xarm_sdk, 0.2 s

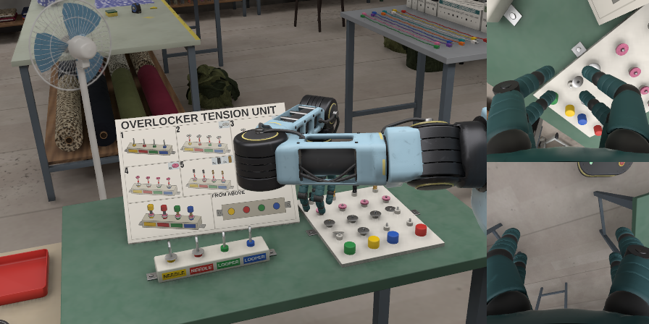R 361 -307 279, 0 0 -100, 0 100 0, 112, tips 19 -66 131, 19 66 131, -19 66 131, -19 -66 131. L 396 389 100, 0 0 -100, 91 -42 0, 32, tips 19 24 131, 19 -24 131, -19 -24 131, -19 24 131. Base. Camera -801 492 770, 90 5 -42, 3 -100 -5
right.set_servo_cartesian([360.7, -307.4, 279.1, -180.0, -0.1, 180.0])
right.set_gripper_position(850)
right.move_thumb(18.6, -65.9, 131.2)
right.move_index(18.6, 65.7, 131.2)
right.move_middle(-18.6, 65.7, 131.2)
right.move_ring(-18.6, -65.7, 131.2)
left.set_servo_cartesian([395.6, 389.3, 100.3, -179.7, 0.0, 65.2])
left.set_gripper_position(243)
left.move_thumb(18.6, 24.4, 131.0)
left.move_index(18.6, -23.7, 130.7)
left.move_middle(-18.6, -24.0, 130.7)
left.move_ring(-18.6, 23.7, 130.8)
base.move(0.0, 0.0, 0.0)

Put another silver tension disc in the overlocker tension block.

right.set_servo_cartesian([360.8, -307.1, 279.1, -180.1, -0.1, 180.0])
left.set_servo_cartesian([416.6, 333.9, 88.2, -180.2, 0.0, 55.2])
left.move_thumb(18.6, 24.2, 130.9)
left.move_index(18.6, -23.7, 130.8)
left.move_middle(-18.6, -23.3, 130.5)
left.move_ring(-18.6, 23.2, 130.6)
base.move(-0.1, 0.1, 0.0)
